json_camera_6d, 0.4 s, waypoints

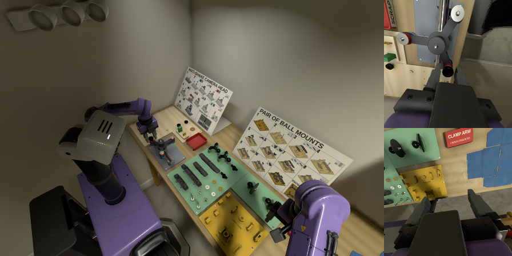R 272 306 514, 2 71 70, 61 55 -57, 94. L -222 54 951, 2 71 70, -81 42 -40, 35. Base. Camera 811, -2 -71 -70
{"right": {"position": [0.272, 0.306, 0.514], "rotation": [0.792, -0.439, 0.425, 0.610, 0.547, -0.573], "gripper": 0.094}, "left": {"position": [-0.222, 0.054, 0.951], "rotation": [0.579, 0.563, -0.589, -0.815, 0.420, -0.400], "gripper": 0.035}, "base": [0.000, 0.000, 0.000]}

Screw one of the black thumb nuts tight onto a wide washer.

{"right": {"position": [0.272, 0.306, 0.514], "rotation": [0.792, -0.439, 0.424, 0.610, 0.547, -0.573], "gripper": 0.094}, "left": {"position": [-0.222, 0.054, 0.951], "rotation": [0.997, -0.063, 0.036, 0.070, 0.702, -0.709], "gripper": 0.035}, "base": [0.000, 0.000, 0.000]}
